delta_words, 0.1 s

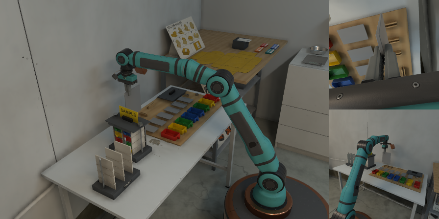R -232 808 1673, 0 100 0, -84 0 54, 5. Base. Camera 1045, -1 48 88, 100 2 0

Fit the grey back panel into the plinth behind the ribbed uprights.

R left 44 down 4 near 57 tipaway 0 close 4 B500500500
